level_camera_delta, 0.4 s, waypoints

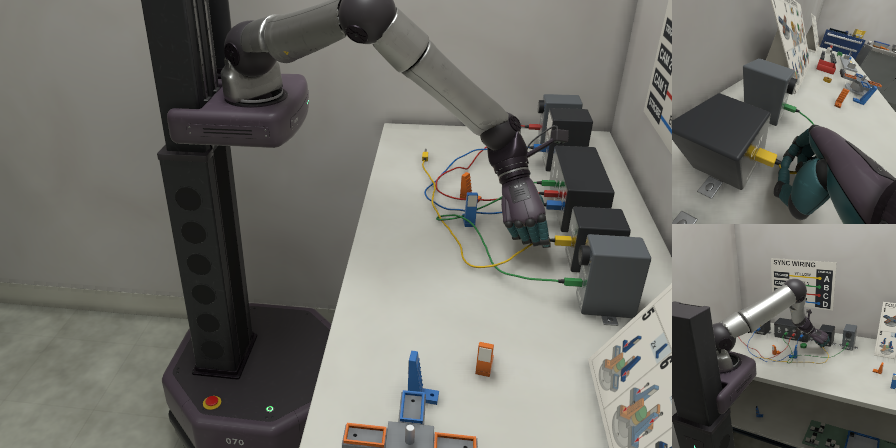R 385 686 1061, 40 92 -6, -15 0 -99, 0, tips 18 38 106, 20 50 107, 6 45 63, -10 43 56, -22 42 51. Base. Camera 718, -1 51 86, 100 3 0

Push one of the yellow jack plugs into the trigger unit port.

R505500498500499501514t500489501i497519501m500499508r500497509l501498505 B501500501
